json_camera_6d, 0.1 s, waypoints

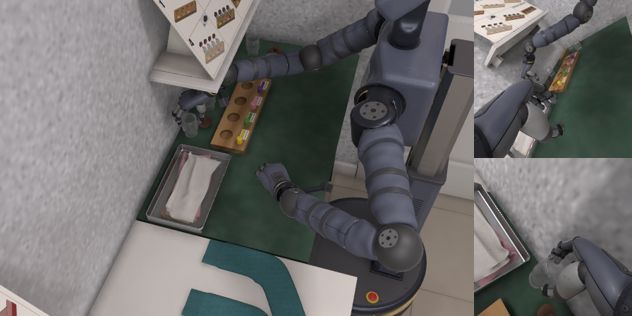R -160 -124 1722, -12 63 76, -98 6 -21, 45, tips 15 16 124, 23 76 125, 6 75 125, -10 42 56, -22 42 51. L 112 74 1477, -6 32 95, 31 91 -29, 40, tips 15 -19 124, 21 -74 125, 4 -74 126, -13 -75 122, -28 -77 110. Base. Camera 1372, -5 -61 -79
{"right": {"position": [-0.160, -0.124, 1.722], "rotation": [0.180, 0.772, -0.609, -0.976, 0.062, -0.210], "gripper": 0.045, "thumb": [0.015, 0.016, 0.124], "index": [0.023, 0.076, 0.125], "middle": [0.006, 0.075, 0.125], "ring": [-0.010, 0.042, 0.056], "little": [-0.022, 0.042, 0.051]}, "left": {"position": [0.112, 0.074, 1.477], "rotation": [0.950, -0.273, 0.154, 0.307, 0.908, -0.286], "gripper": 0.040, "thumb": [0.015, -0.019, 0.124], "index": [0.021, -0.074, 0.125], "middle": [0.004, -0.074, 0.126], "ring": [-0.013, -0.075, 0.122], "little": [-0.028, -0.077, 0.110]}, "base": [0.000, 0.000, 0.000]}

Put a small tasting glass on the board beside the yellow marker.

{"right": {"position": [-0.143, -0.126, 1.721], "rotation": [0.171, 0.773, -0.610, -0.978, 0.058, -0.201], "gripper": 0.031, "thumb": [0.015, 0.031, 0.122], "index": [0.023, 0.069, 0.124], "middle": [0.006, 0.067, 0.123], "ring": [-0.010, 0.041, 0.056], "little": [-0.021, 0.041, 0.051]}, "left": {"position": [0.112, 0.074, 1.477], "rotation": [0.950, -0.272, 0.155, 0.307, 0.908, -0.287], "gripper": 0.040, "thumb": [0.015, -0.020, 0.124], "index": [0.021, -0.073, 0.125], "middle": [0.004, -0.074, 0.125], "ring": [-0.013, -0.075, 0.122], "little": [-0.027, -0.076, 0.109]}, "base": [0.000, 0.000, 0.001]}
